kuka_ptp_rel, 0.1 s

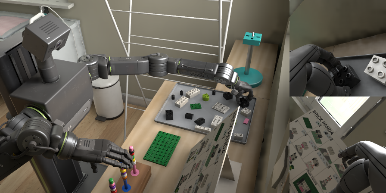R joints 147 78 -111 115 101 -61 17, 471 -280 286, 31 14 -94, 85 40 34, 81, tips 13 -10 103, 18 89 104, 3 90 105, -11 90 102, -24 88 86. L joints 83 33 -74 41 45 -67 53, 727 409 26, 5 5 -100, -76 -65 -7, 28, tips 13 -18 105, 20 -59 105, 5 -58 105, -8 -34 55, -18 -33 50. Torso joints 507. Base. Camera 771 -652 854, -36 70 -61, 91 40 -8

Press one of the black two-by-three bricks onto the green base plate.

L: PTP_REL {A1 0.88, A2 -0.04, A3 0.30, A4 -0.02, A5 0.10, A6 -0.89, A7 -0.61}
L: GRIP(12.2)
L: SET_thumb({thumb_x 1.1, thumb_y -1.7, thumb_z -1.2})
L: SET_index({index_x -0.1, index_y 1.6, index_z -0.4})
L: SET_ring({ring_x 0.0, ring_y 0.0, ring_z -1.3})
